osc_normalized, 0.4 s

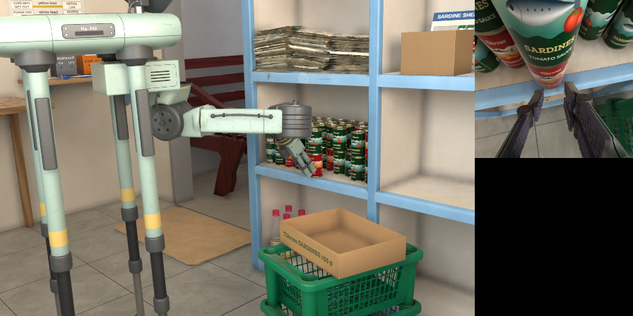R 757 113 505, 57 5 -82, 9 -100 0, 30. Base. Camera -229 -1435 984, 41 88 -23, 90 -43 -5

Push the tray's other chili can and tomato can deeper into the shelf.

[0.173, 0.056, 0.001, 0.004, -0.004, -0.010, 0.49, 0.000, 0.000, 0.000]
